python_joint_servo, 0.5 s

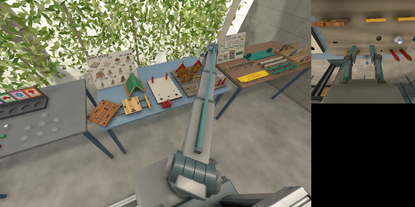R joints 41 91 209 224 0 -91 -41, 728 -579 133, 0 1 -100, 1 -100 -1, 36. Torso joints 629. Base. Camera 26 144 832, 58 -21 -79, -34 -94 0
arm.servo_j([0.708, 1.595, 0.209, 0.224, 0.006, -1.596, -0.720])
arm.gripper.move(0.036)
torso.move(0.629)
base.move(0.000, 0.000, 0.000)

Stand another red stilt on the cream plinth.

arm.servo_j([0.878, 1.588, 0.229, 0.243, 0.002, -1.589, -0.889])
